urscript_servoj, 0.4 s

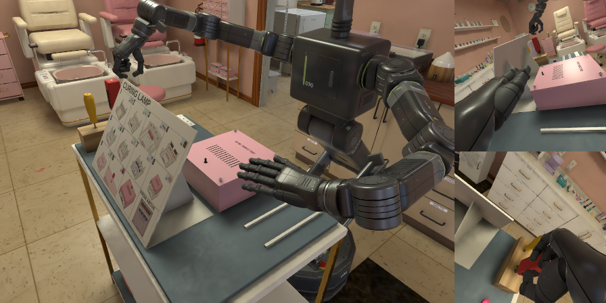R joints 113 49 -92 71 81 -71 23, 640 -350 250, 0 -3 -100, 100 0 0, 6, tips 18 31 107, 18 63 108, 7 43 74, -10 40 66, -22 39 59. L joints 79 47 -60 49 134 -88 -62, 565 293 148, -14 -50 -85, -38 82 -42, 30, tips 55 -104 74, 27 -144 97, 4 -154 102, -18 -145 98, -40 -122 85. Torso joints 241. Base. Camera 975 626 577, -52 -67 -53, -80 60 2
servoj([1.9657, 0.8474, -1.5984, 1.2396, 1.4142, -1.2406, 0.4086]) # right
rq_move(238) # right
set_thumb([0.018, 0.031, 0.107]) # right
set_index([0.018, 0.063, 0.108]) # right
set_middle([0.007, 0.043, 0.074]) # right
set_ring([-0.010, 0.040, 0.066]) # right
set_little([-0.022, 0.039, 0.059]) # right
servoj([1.3767, 0.8213, -1.0447, 0.8532, 2.3409, -1.5344, -1.0880]) # left
rq_move(175) # left
set_thumb([0.055, -0.104, 0.074]) # left
set_index([0.027, -0.144, 0.097]) # left
set_middle([0.004, -0.154, 0.102]) # left
set_ring([-0.018, -0.145, 0.098]) # left
set_little([-0.040, -0.122, 0.085]) # left
set_torso([0.241])
set_base([0.000, 0.000, 0.0000])

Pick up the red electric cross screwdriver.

servoj([1.9489, 0.7024, -1.5339, 0.7619, 1.5195, -1.2345, 0.0746]) # right
rq_move(237) # right
set_index([0.018, 0.062, 0.108]) # right
set_middle([0.006, 0.043, 0.074]) # right
set_little([-0.021, 0.039, 0.059]) # right
servoj([1.3760, 0.8220, -1.0445, 0.8541, 2.3414, -1.5344, -1.0883]) # left
set_thumb([0.055, -0.103, 0.074]) # left
set_index([0.027, -0.143, 0.097]) # left
set_ring([-0.018, -0.145, 0.097]) # left
